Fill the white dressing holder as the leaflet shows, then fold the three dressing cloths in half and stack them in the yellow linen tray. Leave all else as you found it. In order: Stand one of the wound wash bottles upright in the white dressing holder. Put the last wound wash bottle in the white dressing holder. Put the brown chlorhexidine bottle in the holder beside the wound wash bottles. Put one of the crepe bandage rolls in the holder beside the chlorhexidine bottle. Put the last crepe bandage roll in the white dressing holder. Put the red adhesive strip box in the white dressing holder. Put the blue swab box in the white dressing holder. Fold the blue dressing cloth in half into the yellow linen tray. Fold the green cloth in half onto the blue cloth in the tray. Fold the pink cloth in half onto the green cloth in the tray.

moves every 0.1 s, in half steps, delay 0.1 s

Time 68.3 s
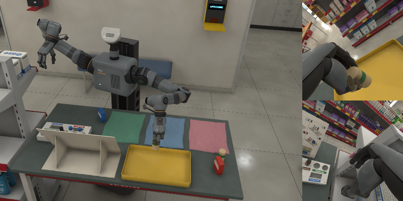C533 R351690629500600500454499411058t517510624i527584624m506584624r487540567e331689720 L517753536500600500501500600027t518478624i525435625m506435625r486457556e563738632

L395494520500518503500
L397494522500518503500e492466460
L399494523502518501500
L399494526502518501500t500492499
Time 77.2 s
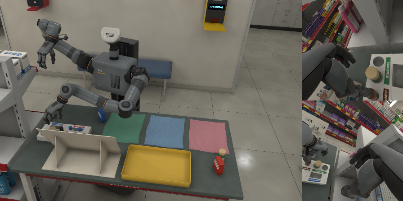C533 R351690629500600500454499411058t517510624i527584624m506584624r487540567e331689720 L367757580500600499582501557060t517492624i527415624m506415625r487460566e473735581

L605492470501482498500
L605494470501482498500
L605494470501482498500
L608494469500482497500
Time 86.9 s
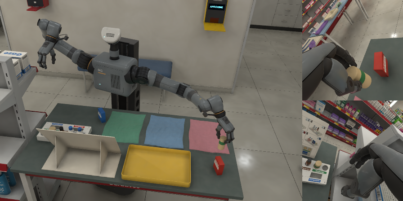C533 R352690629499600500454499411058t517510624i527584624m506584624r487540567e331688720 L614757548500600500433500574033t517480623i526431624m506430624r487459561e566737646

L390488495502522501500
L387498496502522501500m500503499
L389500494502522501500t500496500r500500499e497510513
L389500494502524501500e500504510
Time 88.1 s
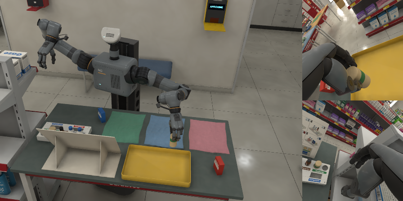C533 R352690629499600500454499411058t517510624i527584624m506584624r487540567e331689720 L542752543500600500476500597032t517479624i525432624m506431624r487459561e565740646

L389498497500524503500e499482463
L389498500500524503500
L392498502502522501500
L392496505502522501500
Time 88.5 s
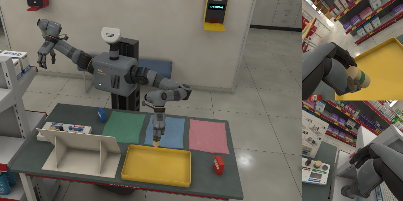C533 R351690629499600500454499411058t517510624i527584624m506584624r487540567e331689720 L517751543500600500494500600031t517479624i525432624m506431624r487459561e565736638

L391496507500522503500
L390498511500522503500
L391498514499520502500e488442449
L391498517499520502500
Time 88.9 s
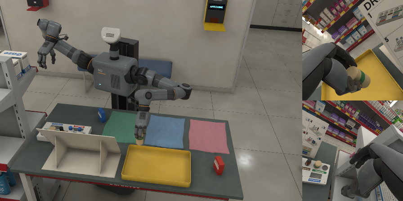C533 R351690629499600500454499411058t517510624i527584624m506584624r487540567e331689720 L493750544500600500510500599031t517479624i525432624m506431624r487459561e564728627

L393498521502518501500t501496499m500503500
L404498522502516501500
L417496520500514503500e471494448
Re498502499 L414498520499514504500e461558434
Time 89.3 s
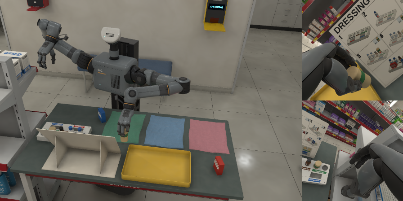C533 R351690629499600500454499411058t517510624i527584624m506584624r487540567e331688720 L471750548501600500523500597031t518479623i525432624m506431625r487459561e559711615

L402498525500518503500
L395498530500520503500
L391498532499520502500
L391498532499518502500
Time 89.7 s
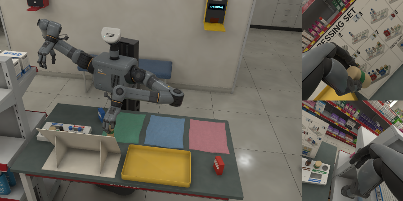C533 R352690629499600500454499411058t517510624i527584624m506584624r487540567e331689720 L449750554500600500536500593031t518479623i525432624m506432625r487459561e548723600

L395498530502518501500
L398498530502518501500
L397498532499518502500
L394500532499518502500e408504461
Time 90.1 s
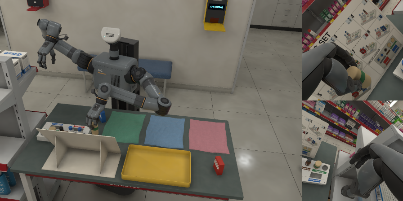C533 R352690629499600500454499411058t517510624i527584624m506584624r487540567e331689720 L425749561500600500549500587031t518479623i525432624m506432625r487459561e528731586

L392500531502518501500e411490466
L393500529502516501500e406486472
L395500530500512503500
L396502529500510503500
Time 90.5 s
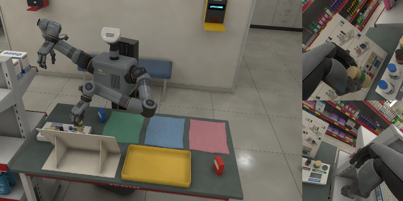C533 R351690629499600500454499411058t517510624i527584624m506584624r487540567e331689720 L402749568500600500560499580030t518479623i525432624m506432625r487459561e507730578

L395502528499510502500
L393504526499510502500t499496500i500502500m500503499
L393504526500510503500
L393502526500510503500e409486516
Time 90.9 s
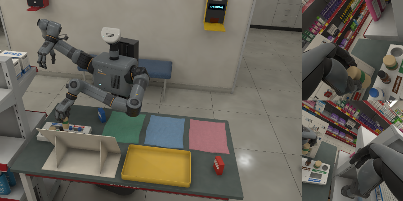C533 R351690629499600500454499411058t517510624i527584624m506584624r487540567e331689720 L378750575501600500566500576030t517479623i525432624m506432624r487459561e485729577

L393502526500510503500e410478522
L393502526500510503500
L393502526500510503500
L403516524500510503500
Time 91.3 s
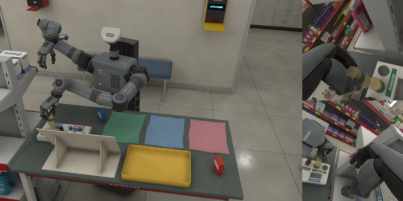C533 R351690629499600500454499411058t517510624i527584624m506584624r487540567e331689720 L355751582501600500571499570030t517479624i525432624m506432624r487459561e464724582

L424542518500506503500
L451564509500504503500
L482572500
L500566497e507526501
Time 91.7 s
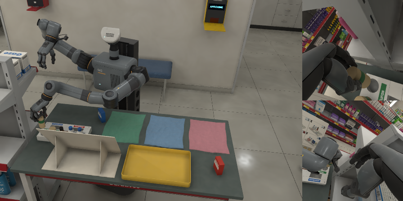C533 R351690629500600500454499411058t517510624i527584624m506584624r487540567e331689720 L340761586501600500575499566030t517479624i525432624m506432624r487459561e450725590

L504552498
L504532498
hold
hold
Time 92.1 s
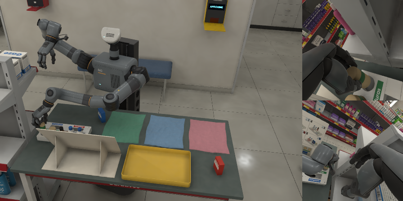C533 R351690629500600500454499411058t517510624i527584624m506584624r487540567e331689720 L341770585500600500575500566030t517478624i525432624m506432624r487459561e451730591

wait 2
L502502501
L500506503
L500508503
L500510503502500501500
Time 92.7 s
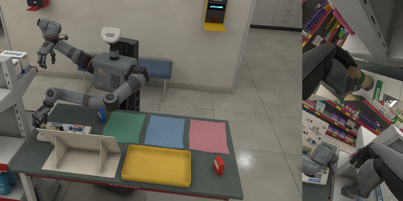C533 R351690629500600500454499411058t517510624i527584624m506584624r487540567e331689720 L341771585500600500575500566030t517478624i525432624m506432624r487459561e451730591

L500510503
L502510501
L502510501
L500512500
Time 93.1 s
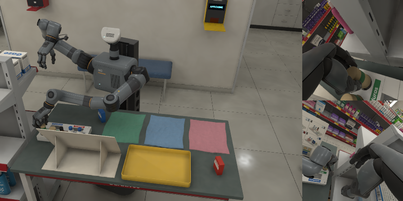C533 R351690629500600500454499411058t517510624i527584624m506584624r487540567e331689720 L341774586499600501575500566030t517478624i525432624m506432624r487459561e451732591

L500512500t501496499
L500512500
L500510500
L500510500
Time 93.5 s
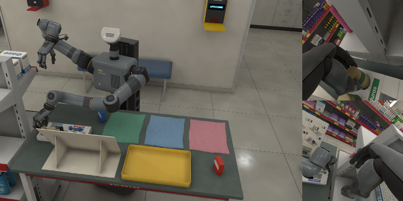C533 R351690629500600500454499411058t517510624i527584624m506584624r487540567e331689720 L340776586499600501575500566030t517478623i525432624m506432624r487459561e451733591

L502510501
L502512501
L500512500
L501510498
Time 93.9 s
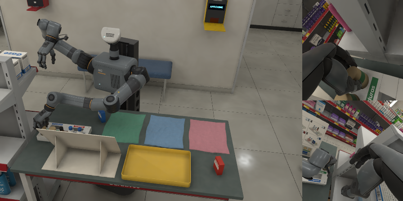C533 R351690629500600500454499411058t517510624i527584624m506584624r487540567e331689720 L341779586499600501575500566030t517478623i525432624m506432624r487459561e452734592

L501510498
L500510500
L500508500
L500498500
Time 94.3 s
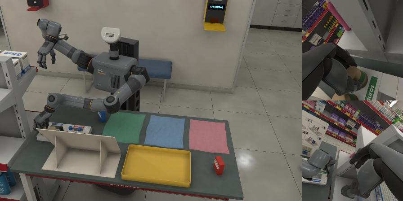C533 R352690629500600500454499411058t517510624i527584624m506584624r487540567e331689720 L341781586499600500575500566030t517478623i525432624m506432624r487459561e452735592

hold
hold
hold
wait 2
Lt500498500i500501500m500501500
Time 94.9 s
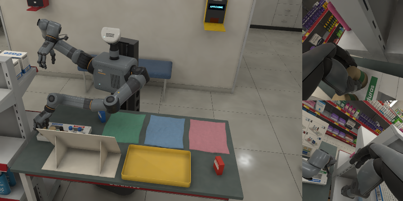C533 R351690629500600500454499411058t517510624i527584624m506584624r487540567e331689720 L341780586499600501575500567030t518478623i525432624m506432624r487459561e452735592

Lt500499500i500501500m500501500
Lt500501500i500499500m500499500
Lt500502500i500498500m500498500
Lt500502500i500497500m500497500
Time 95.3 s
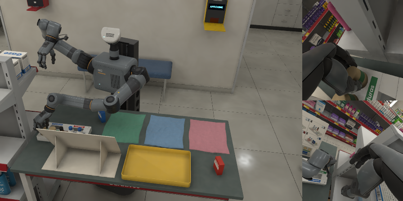C533 R351690629500600500454499411058t517510624i527584624m506584624r487540567e331689720 L340780586499600501575500566032t517480623i525432624m506431625r487459561e452735592

Lt500503500i500497500m500497500
Lt500507500i501490500m500491500r500500502
Lt500512500i501486500m500486500r500501504
Lt500516500i502482500m500482500r500501505
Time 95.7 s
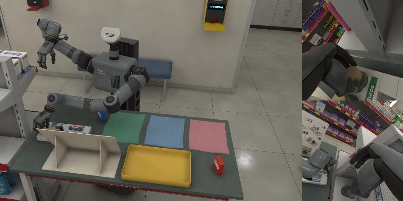C533 R351690629500600500454499411058t517510624i527584624m506584624r487540567e331689720 L340780586499600501575500566044t517485624i526425625m506424625r487459562e452735592

Lt500518500i502482500m500482500
Lt500517500i501487501m500484500r500500502
Lt500509500i501490500r500500501
Lr500500501
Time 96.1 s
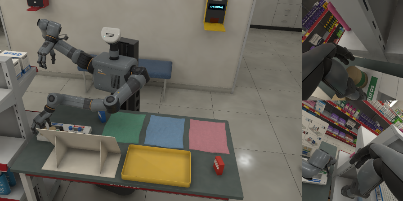C533 R351690629500600500454499411058t517510624i527584624m506584624r487540567e331689720 L340780586499600501575500566087t517506624i528403625m506402625r487460566e452735592

hold
Lm500499500
hold
L500498500
hold
L500488500
L502468501
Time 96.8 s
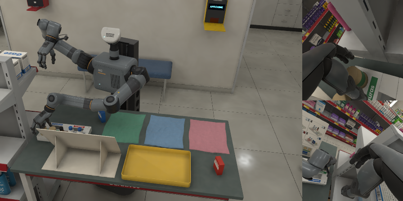C533 R351690629500600500454499411058t517510624i527584624m506584624r487540567e331689720 L340780586499600501575500566091t517507624i528400625m506399625r487460567e451735592

L501440498
L501410498
L517402495
L547420487500496497500e531470471
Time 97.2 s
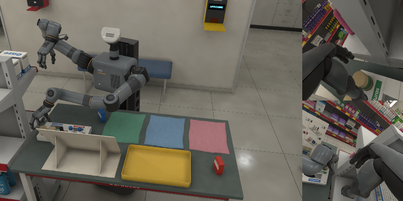C533 R351690629500600500454499411058t517510624i527584624m506584624r487540567e331689720 L341768586499600501575500567091t517507624i528400625m506399625r487460567e451730591

L576450480500492497500e560488461
L598474475500492500500e580502457
L608492472501492498500
L612496470501490498500
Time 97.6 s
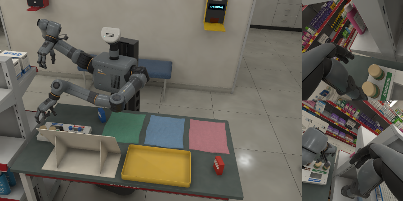C533 R351690629500600500454499411058t517510624i527584624m506584624r487540567e331689720 L355755582499600500572501570091t517507624i528400625m506399625r487460567e463727583

L609498471501490498500
L608498472500490497500
L608498472500492497500
L608498472501492498500e598504497
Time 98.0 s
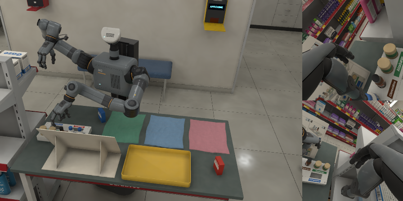C533 R351690629500600500454499411058t517510624i527584624m506584624r487540567e331689720 L379754575499600500566501575091t517507624i528400625m506399625r487460567e484731578

L611498472503490497500e603500504
L611496472500490497500e602496511
L608498472500490497500
L607498471501490498500
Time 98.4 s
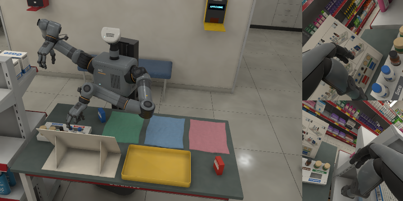C533 R351690629500600500454499411058t517510624i527584624m506584624r487540567e331689720 L403753569499600500561501579091t517507624i528400625m506399625r487460567e507732578

L607498471501488498500
L608500472501484498500
L609500471500482497500
L607500471500484497500
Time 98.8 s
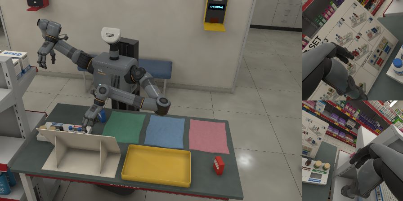C533 R351690629500600500454499411058t517510624i527584624m506584624r487540567e331689720 L427752562500600500553500585091t517507624i528400625m506399625r487460567e530729586

L607500471501484498500e589450568
L608500469501482498500e584432574
L604500471500482500500e572420582
L596500475500484500500
